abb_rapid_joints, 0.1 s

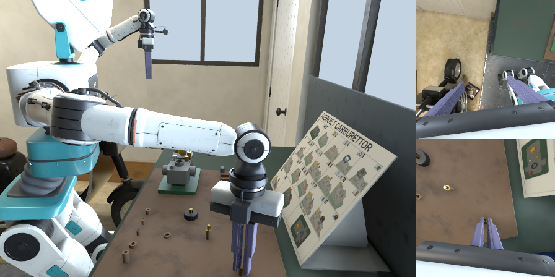R joints 104 66 -116 58 -78 82 -63, 479 -589 35, 0 0 -100, 80 -60 0, 9. L joints 169 66 -136 98 -59 115 -153, 336 414 318, 0 0 -100, 0 -100 0, 128. Torso joints 299. Base. Camera 293 -1062 455, 21 93 -29, 98 -22 2
T_ROB_R: MoveAbsJ [104.3,66.2,-115.7,58.1,-78.3,82.5,-63.5], vmax, fine, tool0;
T_ROB_R: g_MoveTo 9.0;
T_ROB_L: MoveAbsJ [169.3,65.6,-136.2,97.6,-58.9,115.3,-153.4], vmax, fine, tool0;
T_ROB_L: g_MoveTo 128.0;
Set_torso [298.5];
Set_base [0.0,0.0,0.0];

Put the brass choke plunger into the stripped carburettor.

T_ROB_R: MoveAbsJ [106.2,67.2,-115.4,61.1,-79.4,83.9,-61.4], vmax, fine, tool0;
T_ROB_R: g_MoveTo 7.0;
T_ROB_L: MoveAbsJ [169.4,65.7,-136.2,97.7,-58.9,115.4,-153.4], vmax, fine, tool0;
